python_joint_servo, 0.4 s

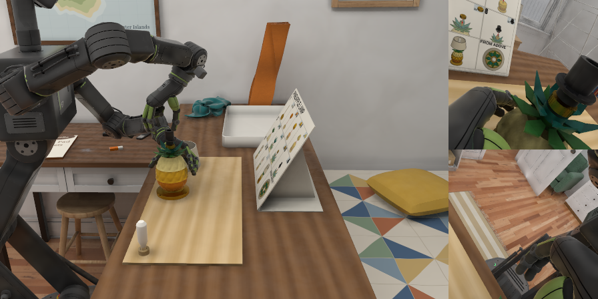R joints 118 27 -120 87 -44 107 31, 410 -156 240, 1 1 -100, -95 -32 -1, 42, tips 15 18 124, 24 75 125, 7 76 125, -10 40 66, -22 39 59. L joints 30 18 -52 104 46 -41 61, 427 -105 94, -23 -85 -47, -97 26 0, 96, tips 16 20 119, 22 -107 123, 5 -111 123, -12 -111 119, -28 -105 101. Torso joints 463. Base. Camera 458 -1341 650, 10 92 -38, 99 -11 -1
right.servo_j([2.063, 0.468, -2.093, 1.511, -0.765, 1.870, 0.547])
right.gripper.move(0.042)
right.move_thumb(0.015, 0.018, 0.124)
right.move_index(0.024, 0.075, 0.125)
right.move_middle(0.007, 0.076, 0.125)
right.move_ring(-0.010, 0.040, 0.066)
right.move_little(-0.022, 0.039, 0.059)
left.servo_j([0.520, 0.315, -0.899, 1.814, 0.808, -0.716, 1.057])
left.gripper.move(0.096)
left.move_thumb(0.016, 0.020, 0.119)
left.move_index(0.022, -0.107, 0.123)
left.move_middle(0.005, -0.111, 0.123)
left.move_ring(-0.012, -0.111, 0.119)
left.move_little(-0.028, -0.105, 0.101)
torso.move(0.463)
base.move(0.000, 0.000, 0.000)

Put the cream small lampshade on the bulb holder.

right.servo_j([2.144, 0.687, -2.198, 1.952, -1.291, 1.823, -0.102])
right.move_thumb(0.014, 0.018, 0.124)
right.move_middle(0.007, 0.075, 0.125)
right.move_little(-0.021, 0.039, 0.059)
left.servo_j([0.552, 0.422, -0.871, 1.860, 0.925, -0.717, 1.024])
left.move_thumb(0.015, 0.026, 0.115)
left.move_index(0.021, -0.119, 0.116)
left.move_middle(0.004, -0.119, 0.118)
left.move_ring(-0.012, -0.120, 0.114)
left.move_little(-0.028, -0.117, 0.093)
torso.move(0.465)
